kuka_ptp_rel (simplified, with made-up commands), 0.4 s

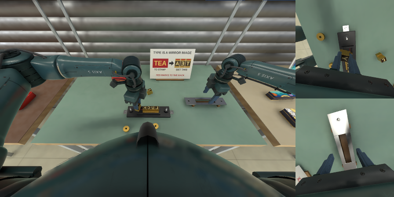R joints 80 62 -90 94 -95 81 -57, 473 -347 58, 1 1 -100, -100 0 -1, 70. L joints 88 26 -96 109 -93 84 -26, 391 51 89, 0 -1 -100, 94 -34 0, 21. Torso joints 364. Base. Head 0 51. Camera 106 0 486, 63 0 -77, 0 -100 0

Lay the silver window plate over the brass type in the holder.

R: PTP_REL {A1 0.00, A2 0.04, A3 0.00, A4 0.07, A5 -0.02, A6 -0.01, A7 0.04}
L: PTP_REL {A1 -2.95, A2 -0.63, A3 -1.39, A4 -3.03, A5 -2.95, A6 -1.96, A7 13.02}
L: GRIP(0.3)
